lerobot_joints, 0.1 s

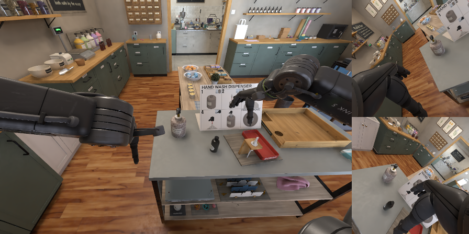R joints 144 89 -123 124 -99 76 -144, 432 -364 1208, 0 0 -100, 100 0 0, 81, tips 13 -10 103, 18 89 104, 3 90 105, -11 90 102, -24 88 86. L joints 137 20 -117 128 83 -66 107, 407 15 1187, 0 0 -100, -100 0 0, 81, tips 13 10 103, 18 -89 104, 3 -90 105, -11 -90 102, -24 -88 86. Torso joints 821. Base. Head -17 39. Camera 127 -28 1503, 75 -22 -63, -29 -96 0
{"right_j1.pos": 143.8, "right_j2.pos": 89.3, "right_j3.pos": -123.2, "right_j4.pos": 124.2, "right_j5.pos": -99.1, "right_j6.pos": 76.5, "right_j7.pos": -144.1, "right_grip.pos": 100, "right_thumb_x.pos": 12.5, "right_thumb_y.pos": -10.4, "right_thumb_z.pos": 103.3, "right_index_x.pos": 17.8, "right_index_y.pos": 89.0, "right_index_z.pos": 104.3, "right_middle_x.pos": 3.3, "right_middle_y.pos": 89.6, "right_middle_z.pos": 105.3, "right_ring_x.pos": -10.6, "right_ring_y.pos": 89.9, "right_ring_z.pos": 102.2, "right_little_x.pos": -23.7, "right_little_y.pos": 87.8, "right_little_z.pos": 85.8, "left_j1.pos": 137.3, "left_j2.pos": 20.1, "left_j3.pos": -116.6, "left_j4.pos": 128.3, "left_j5.pos": 83.3, "left_j6.pos": -66.0, "left_j7.pos": 107.4, "left_grip.pos": 100, "left_thumb_x.pos": 12.6, "left_thumb_y.pos": 10.3, "left_thumb_z.pos": 103.3, "left_index_x.pos": 17.7, "left_index_y.pos": -89.0, "left_index_z.pos": 104.3, "left_middle_x.pos": 3.3, "left_middle_y.pos": -89.5, "left_middle_z.pos": 105.3, "left_ring_x.pos": -10.5, "left_ring_y.pos": -90.1, "left_ring_z.pos": 102.1, "left_little_x.pos": -23.7, "left_little_y.pos": -87.9, "left_little_z.pos": 85.7, "t1.pos": 821.0, "forward.pos": 0.0, "left.pos": 0.0, "turn_left.pos": 0.0, "pan.pos": -16.9, "tilt.pos": 39.0}

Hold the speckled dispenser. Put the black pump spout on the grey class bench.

{"right_j1.pos": 143.8, "right_j2.pos": 89.2, "right_j3.pos": -123.2, "right_j4.pos": 124.1, "right_j5.pos": -99.1, "right_j6.pos": 76.4, "right_j7.pos": -144.1, "right_grip.pos": 100, "right_thumb_x.pos": 12.5, "right_thumb_y.pos": -10.3, "right_thumb_z.pos": 103.3, "right_index_x.pos": 17.8, "right_index_y.pos": 89.0, "right_index_z.pos": 104.3, "right_middle_x.pos": 3.3, "right_middle_y.pos": 89.6, "right_middle_z.pos": 105.3, "right_ring_x.pos": -10.6, "right_ring_y.pos": 89.9, "right_ring_z.pos": 102.2, "right_little_x.pos": -23.7, "right_little_y.pos": 87.8, "right_little_z.pos": 85.8, "left_j1.pos": 137.3, "left_j2.pos": 20.1, "left_j3.pos": -116.6, "left_j4.pos": 128.2, "left_j5.pos": 83.4, "left_j6.pos": -66.0, "left_j7.pos": 107.3, "left_grip.pos": 100, "left_thumb_x.pos": 12.6, "left_thumb_y.pos": 10.3, "left_thumb_z.pos": 103.3, "left_index_x.pos": 17.7, "left_index_y.pos": -89.0, "left_index_z.pos": 104.3, "left_middle_x.pos": 3.3, "left_middle_y.pos": -89.5, "left_middle_z.pos": 105.3, "left_ring_x.pos": -10.5, "left_ring_y.pos": -90.1, "left_ring_z.pos": 102.1, "left_little_x.pos": -23.7, "left_little_y.pos": -87.9, "left_little_z.pos": 85.7, "t1.pos": 821.0, "forward.pos": 39.1, "left.pos": 10.7, "turn_left.pos": -2.8, "pan.pos": -16.9, "tilt.pos": 39.0}
